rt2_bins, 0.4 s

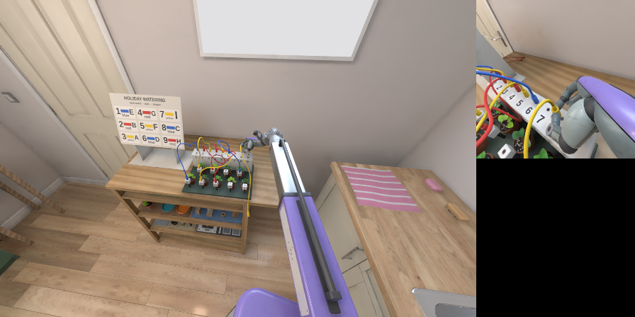R 748 415 1061, -46 55 -70, 85 51 -15, 0, tips 17 38 103, 19 60 105, 7 32 69, -8 28 63, -17 31 56. Base. Head 18 43. Camera 36 198 1686, 70 23 -68, 31 -95 0

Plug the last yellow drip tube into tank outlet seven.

0 128 151 122 133 130 141 255 128 128 128 128 128 128 128 128 128 128 128 128 128 128 128 128 128 128 128 128
